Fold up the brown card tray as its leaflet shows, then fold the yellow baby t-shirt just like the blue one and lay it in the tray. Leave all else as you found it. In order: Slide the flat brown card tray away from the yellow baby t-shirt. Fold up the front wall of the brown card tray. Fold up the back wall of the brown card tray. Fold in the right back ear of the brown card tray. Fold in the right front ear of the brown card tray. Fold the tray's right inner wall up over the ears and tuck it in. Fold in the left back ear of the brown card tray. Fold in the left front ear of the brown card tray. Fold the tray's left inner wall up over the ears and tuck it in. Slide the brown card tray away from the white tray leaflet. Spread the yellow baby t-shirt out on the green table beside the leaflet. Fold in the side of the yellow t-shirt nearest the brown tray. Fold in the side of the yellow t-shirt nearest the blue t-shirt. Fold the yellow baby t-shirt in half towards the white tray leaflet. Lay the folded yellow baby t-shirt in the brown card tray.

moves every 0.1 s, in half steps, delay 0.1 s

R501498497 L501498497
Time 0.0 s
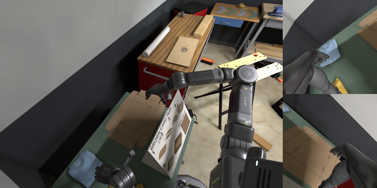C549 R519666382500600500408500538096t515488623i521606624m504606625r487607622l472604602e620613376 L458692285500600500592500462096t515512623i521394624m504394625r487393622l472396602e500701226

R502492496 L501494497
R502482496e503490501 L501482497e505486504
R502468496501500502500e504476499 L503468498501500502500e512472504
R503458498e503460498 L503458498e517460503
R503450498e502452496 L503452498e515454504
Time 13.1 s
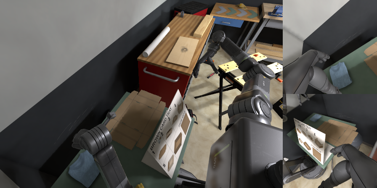C549 R594640417518569430405531505096t515488623i521606624m504606625r487607622l472604602e640615382 L438648312500600499590499457096t515512623i521394624m504394625r487393622l472396602e487654252

B532489491
B518494495
hold
hold
hold
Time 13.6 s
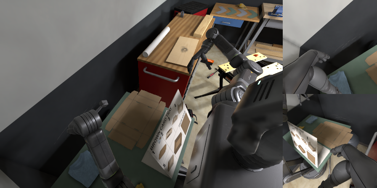C549 R591640422517569430405531507096t515488623i521606624m504606625r487607622l472604602e635615387 L433647320500600500590500456096t515512623i521394624m504394625r487393622l472396602e480654260

hold
hold
R493500504
hold
hold
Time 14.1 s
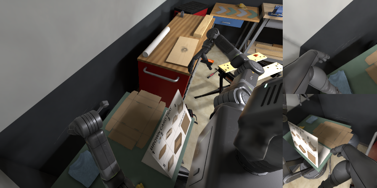C549 R590640423517569429405531507096t515488623i521606624m504606625r487607622l472604602e635615388 L433647321500600500590500456096t515512623i521394624m504394625r487393622l472396602e480654260

hold
hold
hold
R499506498e498504501 L499508498e504508507
R499522498e498518501 L499524498e508526509
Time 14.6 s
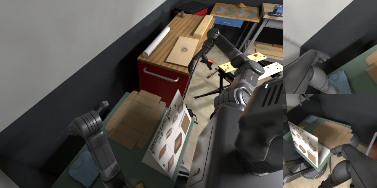C549 R590640422517569429405531507096t515488623i521606624m504606625r487607622l472604602e635615387 L433648320500600500590500456096t515512623i521394624m504394625r487393622l472396602e480655261

R499538498e498534501 L499540498e509542511
R500548497e498544501 L499550498e511550509
R500550497e498544501 L500552497e511552509
R497546497e498542501 L500548497e508550509
R497540497e498540501 L499542498e505546512
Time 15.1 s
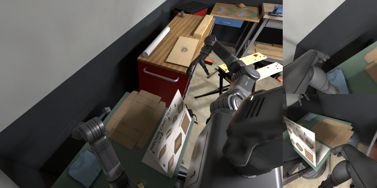C549 R590653422517569429405531507096t515488623i521606624m504606625r487607622l472604602e635626387 L433661320500600500590500456096t515512623i521394624m504394625r487393622l472396602e483668262

R499528498e497540503 L499530498e500538516
R499512498e497528503 L499512498e499524517
Le501508513
hold
hold
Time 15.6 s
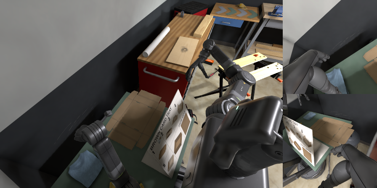C549 R590657422517569429405531507096t515488623i521606624m504606625r487607622l472604602e635632387 L433664320500600500590500456096t515512623i521394624m504394625r487393622l472396602e483673265

hold
R500500497
L501502504500504500500
L506504522498512504500e499496498
L514508546498526507500e493494495
L525516571498542510500e488494495
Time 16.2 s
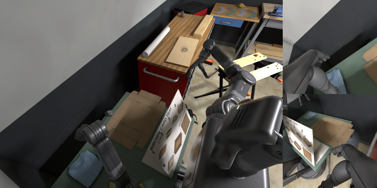C549 R590657422517569429405531507096t515488623i521606624m504606625r487607622l472604602e635631387 L434665324498600499587501450096t515512623i521394624m504394625r487393622l472396602e483673264

L541528592498554513500e486494493
L559544603498562513500e485492492
L573562601498566507500e482490489
L584580589498566501500e481490487
L586592571497562497500e481488485
